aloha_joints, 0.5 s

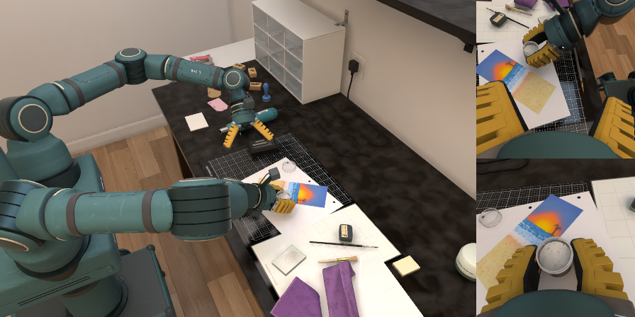R joints 32 65 31 112 13 -48 118, 635 -139 812, 80 9 -60, 12 -99 0, 37. L joints 35 82 69 81 133 -63 -72, 603 6 913, -17 -74 -65, -97 23 0, 85. Torso joints 104. Camera 296 -802 1631, 24 71 -66, 92 -39 -9
[0.616, 1.436, 1.210, 1.414, 2.318, -1.093, -1.251, 0.98, 0.553, 1.142, 0.543, 1.957, 0.220, -0.846, 2.067, 0.42, 0.104]

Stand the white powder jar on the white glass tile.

[0.616, 1.436, 1.210, 1.414, 2.318, -1.093, -1.251, 0.98, 0.546, 1.086, 0.526, 1.730, 0.422, -0.722, 2.023, 0.37, 0.104]
